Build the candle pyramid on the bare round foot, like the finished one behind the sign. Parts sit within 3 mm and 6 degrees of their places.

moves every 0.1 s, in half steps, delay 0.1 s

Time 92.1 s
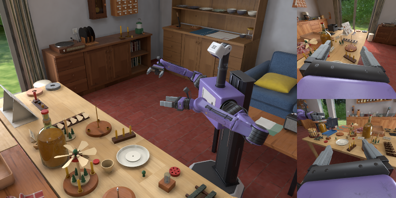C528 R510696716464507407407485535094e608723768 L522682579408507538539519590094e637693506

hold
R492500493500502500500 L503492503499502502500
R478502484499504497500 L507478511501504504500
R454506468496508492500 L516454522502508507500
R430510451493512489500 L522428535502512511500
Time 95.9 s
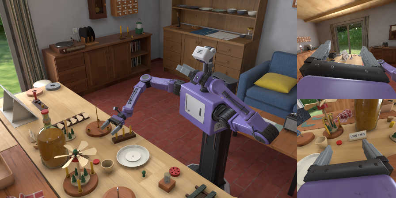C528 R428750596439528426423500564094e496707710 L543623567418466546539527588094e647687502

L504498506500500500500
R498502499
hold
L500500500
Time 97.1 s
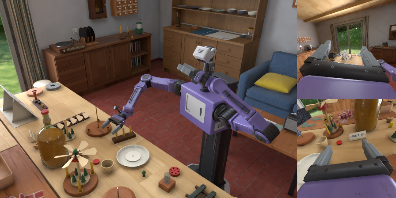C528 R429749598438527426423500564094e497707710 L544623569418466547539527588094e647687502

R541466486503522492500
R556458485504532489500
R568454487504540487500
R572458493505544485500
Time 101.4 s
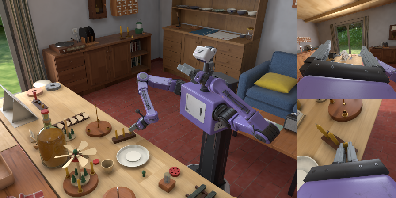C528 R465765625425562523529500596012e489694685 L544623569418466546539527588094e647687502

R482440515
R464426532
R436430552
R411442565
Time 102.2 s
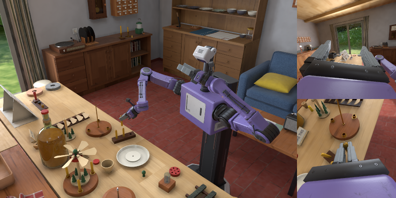C528 R443749638426563523529500596012e496691705 L544623569418466547539527588094e647687502

R364500490
R367510470
R378518456
R393522449
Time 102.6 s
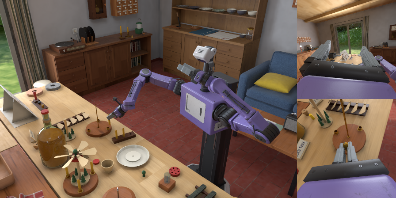C528 R420749636426563524530499595012e492693696 L544623569418466546539527588094e647687502

R419520453
R443516462
R470508475
hold
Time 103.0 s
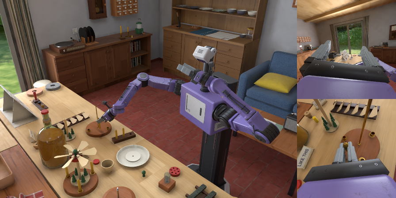C528 R406752630425562523530500596012e489696686 L544623569418466546539527588094e647687502

hold
R501502498
hold
hold
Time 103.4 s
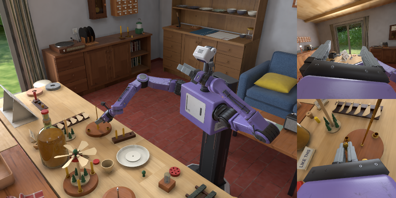C528 R405752629425562523529500596012e489696685 L544623569418466546539527588094e647687502

R500500500
R497500501
R484498505
R465498509
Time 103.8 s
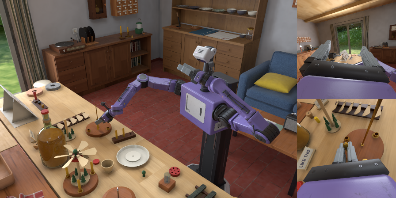C528 R405752629425562523529500596012e489697685 L544623569418466546539527588094e647687502

R439498517
R418500523
R414502524
R423506522
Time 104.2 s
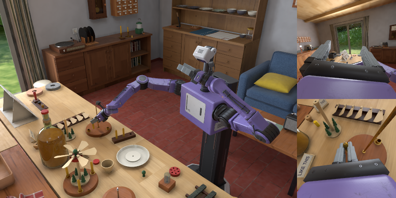C528 R393752632426563523530500596012e488699681 L544623569418466546539527588094e647687502

R449512514
R474518508
R493522502
R498522499
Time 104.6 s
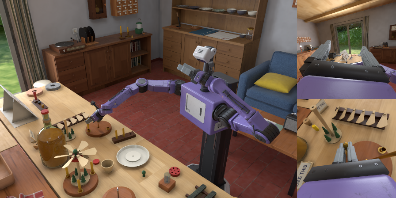C528 R386755634425562523529500596012e487703678 L544623569418466546539527588094e647687502

R500522500
R500520500
R500514500
hold
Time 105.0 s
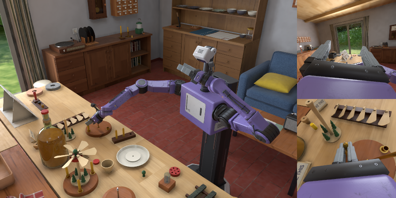C528 R386759634425562523529500596012e487704677 L544623569418466546539527588094e647687502

hold
hold
R500510500
R500516500
R500516500
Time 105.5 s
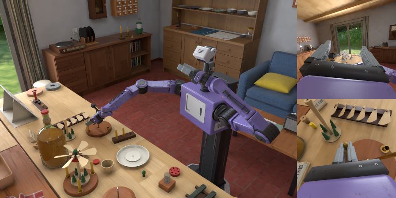C528 R386760634425562523529500596012e487705677 L544623569418466546539527588094e647687502

R500510500500500500519
hold
hold
R500500500
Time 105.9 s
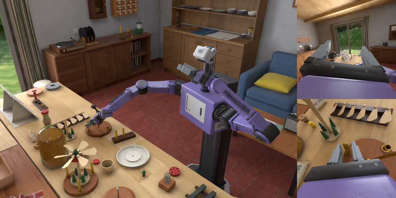C528 R386761634425562523529500596031e487705676 L544623569418466546539527588094e647687502

hold
hold
hold
hold
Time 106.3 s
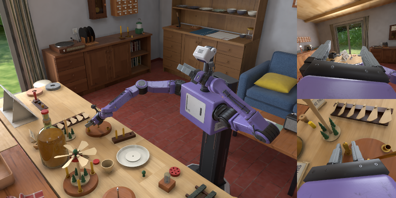C528 R386761634425562523529500596031e487705677 L544623569418466546539527588094e647687502

hold
hold
R512490496
R526478492
R551460486e503472535
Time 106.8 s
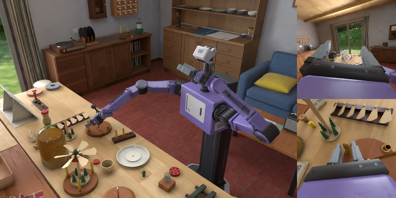C528 R387760634425562523529500596031e487704678 L544623569418466546539527588094e647687502

R572446482500498500500e505464546
R594440477500496500500
R608440475500494500500
R618448475500492500500
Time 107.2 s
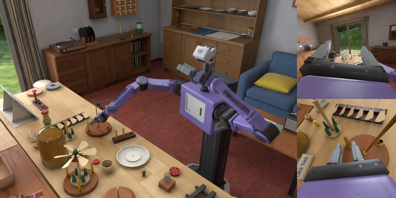C528 R400752630425562522528500596031e489697686 L544623569418466547539527588094e647687502

R625458475501492498503
R629472474501492498500
R631482475501492498500
R632492473501492498500
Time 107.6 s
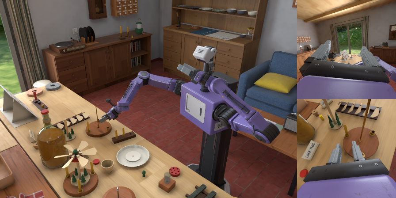C528 R420745626424562518522500597034e491691693 L544623569418466547539527588094e647687502

R632500473501492498500
R634512473501490498500
R632520473500490500500
R622528476500492500500
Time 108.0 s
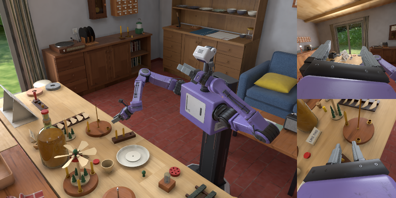C528 R443745621423562513517500599034e492688694 L544623569418466547539527588094e647687502

R609530478501492498500
R584528482
R560522486501496498500
R534514493
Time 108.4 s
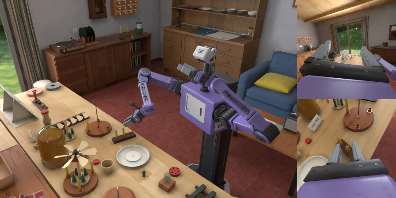C528 R460750617422562510513500599034e491687690 L544623569418466547539527588094e647687502

hold
hold
hold
R491512501
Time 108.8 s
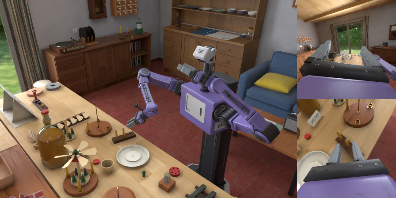C528 R463751617423563510512500599034e491687688 L544623569418466547539527588094e647687502

R482526502
R469546504
R460556506
R460556506
